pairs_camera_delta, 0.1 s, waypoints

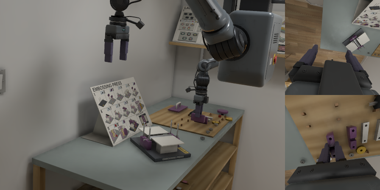R 329 115 1951, -8 97 23, 50 -16 85, 19. L -101 -141 1265, -8 97 23, 47 -17 87, 94. Base. Camera 1459, 8 -97 -23

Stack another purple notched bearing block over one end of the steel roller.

R: position x=-11 y=-4 z=-25 rotation rx=-0.3 ry=-1.7 rz=-0.2 grip=-19 | L: position x=+0 y=+0 z=+0 | base forward=+0 left=+1 turn_left=+0.0
